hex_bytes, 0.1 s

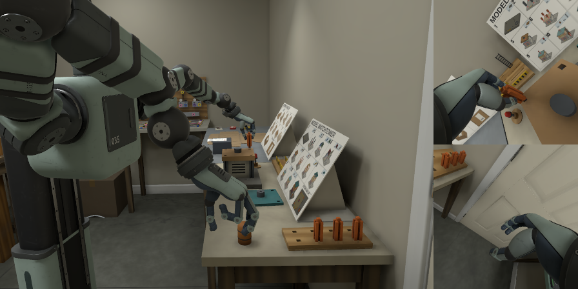R 13 264 528, -1 100 1, 98 1 -22, 44, tips 13 11 105, 20 68 106, 5 68 105, -8 34 56. L 135 291 1451, 8 100 -3, -100 8 0, 7, tips 12 -26 105, 12 -55 106, 6 -37 60, -8 -34 53. Base. Camera 1267, -1 22 98, 100 4 0

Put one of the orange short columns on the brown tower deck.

80080080080080080071A8008008008008008008008008008008008007FA7F98037E980380DFFF800800800800800800800800800800800800800800800
